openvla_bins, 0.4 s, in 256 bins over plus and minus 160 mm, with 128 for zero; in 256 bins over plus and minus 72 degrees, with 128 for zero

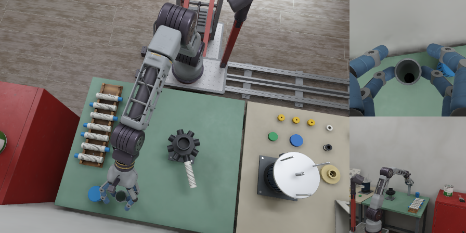R -186 280 826, -21 86 47, -95 -29 10, 54, tips 18 -35 146, 18 35 147, -18 25 146, -18 -25 146. Base. Camera 1804, 0 -30 -95

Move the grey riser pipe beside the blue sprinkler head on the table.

128 128 127 128 128 128 113 128 127 128 128 130 128 128 145 133 128 111 133 128 128 128
